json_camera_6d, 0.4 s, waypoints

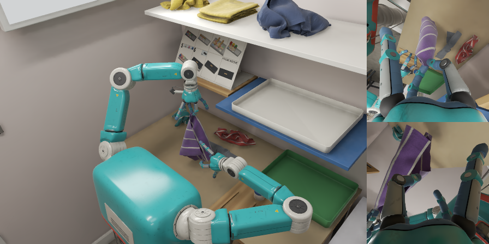R 108 174 1395, -51 -5 86, -78 44 -44, 39, tips 0 -26 123, 92 0 112, 0 26 123, -92 0 113. L 43 -42 1375, 8 81 58, -46 -48 74, 0, tips 0 6 122, 83 0 119, 0 -7 121, -75 0 122. Base. Camera 1153, -8 -80 -59
{"right": {"position": [0.108, 0.174, 1.395], "rotation": [0.361, 0.895, 0.262, -0.782, 0.443, -0.437], "gripper": 0.039, "thumb": [0.000, -0.026, 0.123], "index": [0.092, 0.000, 0.112], "middle": [0.000, 0.026, 0.123], "ring": [-0.092, 0.000, 0.113]}, "left": {"position": [0.043, -0.042, 1.375], "rotation": [-0.883, 0.329, -0.336, -0.463, -0.484, 0.743], "gripper": 0.000, "thumb": [0.000, 0.006, 0.122], "index": [0.083, 0.000, 0.119], "middle": [0.000, -0.007, 0.121], "ring": [-0.075, 0.000, 0.122]}, "base": [0.000, 0.000, 0.000]}

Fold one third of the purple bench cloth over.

{"right": {"position": [0.109, 0.167, 1.401], "rotation": [0.368, 0.886, 0.284, -0.738, 0.464, -0.491], "gripper": 0.032, "thumb": [0.000, -0.024, 0.123], "index": [0.096, 0.000, 0.109], "middle": [0.000, 0.024, 0.123], "ring": [-0.096, 0.000, 0.109]}, "left": {"position": [0.043, -0.042, 1.375], "rotation": [-0.883, 0.329, -0.336, -0.463, -0.484, 0.742], "gripper": 0.000, "thumb": [0.000, -0.009, 0.112], "index": [0.085, 0.000, 0.117], "middle": [0.000, 0.012, 0.108], "ring": [-0.076, 0.000, 0.122]}, "base": [0.000, 0.000, 0.000]}
